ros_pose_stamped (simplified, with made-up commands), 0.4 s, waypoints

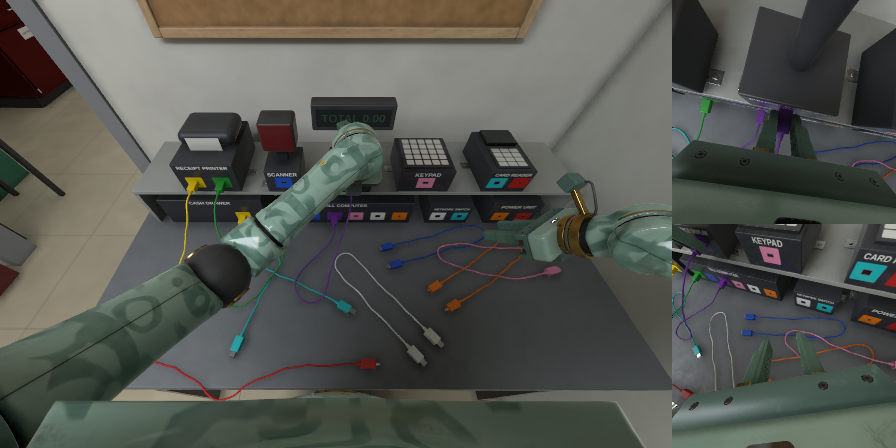R 425 -332 197, 59 36 -73, 53 -85 1, 35. L 577 -37 177, 51 -1 -86, 0 -100 1, 18. Base. Head 0 53. Camera 115 0 629, 60 0 -80, 0 -100 0
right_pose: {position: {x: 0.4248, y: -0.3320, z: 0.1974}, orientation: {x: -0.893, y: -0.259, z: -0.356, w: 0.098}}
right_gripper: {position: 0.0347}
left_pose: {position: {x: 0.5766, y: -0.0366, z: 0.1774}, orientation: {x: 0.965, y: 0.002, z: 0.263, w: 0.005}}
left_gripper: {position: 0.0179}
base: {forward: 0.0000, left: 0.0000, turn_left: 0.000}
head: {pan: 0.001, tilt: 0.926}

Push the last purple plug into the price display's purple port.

right_pose: {position: {x: 0.4276, y: -0.3322, z: 0.1761}, orientation: {x: -0.893, y: -0.258, z: -0.355, w: 0.099}}
left_pose: {position: {x: 0.5811, y: -0.0358, z: 0.1764}, orientation: {x: 0.963, y: 0.003, z: 0.269, w: 0.005}}
left_gripper: {position: 0.0001}
base: {forward: 0.0004, left: -0.0001, turn_left: 0.000}
